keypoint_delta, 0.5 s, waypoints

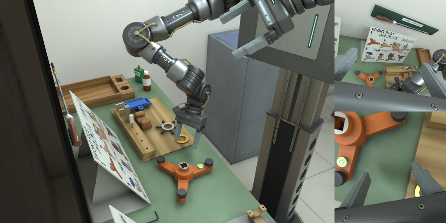R 56 767 927, -22 94 -28, -78 0 63, 72. L 141 252 678, -82 56 10, -12 -34 93, 110. Base. Camera 843, -1 56 83, 100 2 0

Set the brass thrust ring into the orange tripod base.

R489533629521474466491473414 L500500500 B500500500
